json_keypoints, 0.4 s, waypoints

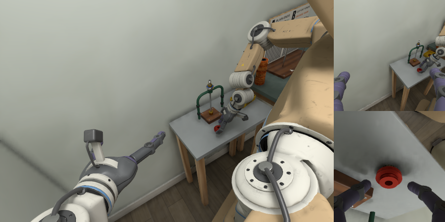R 364 -149 40, 39 15 -91, -35 94 0, 60, tips 0 -38 146, 0 38 147. L 309 331 479, 60 -69 -40, -75 -66 1, 126, tips 0 75 146, 0 -74 147. Base. Camera 29 421 779, 59 -46 -66, -73 -66 -19
{"right": {"points": [316.7, -167.1, 148.7, 378.0, -186.4, 39.8, 349.9, -112.0, 39.9], "thumb": [0.0, -38.3, 146.3], "index": [0.0, 37.8, 146.6]}, "left": {"points": [236.6, 413.9, 526.3, 254.1, 282.5, 479.9, 363.7, 379.0, 477.8], "thumb": [0.0, 74.6, 146.0], "index": [0.0, -74.1, 146.5]}, "base": [0.0, 0.0, 0.000]}

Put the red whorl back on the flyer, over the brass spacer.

{"right": {"points": [317.6, -167.4, 131.7, 376.0, -179.2, 22.8, 354.0, -120.0, 22.9], "thumb": [0.0, -29.3, 146.3], "index": [0.0, 29.3, 146.6]}, "left": {"points": [236.2, 413.3, 526.5, 253.8, 281.9, 480.1, 363.4, 378.4, 478.1]}, "base": [0.1, 0.3, 0.001]}
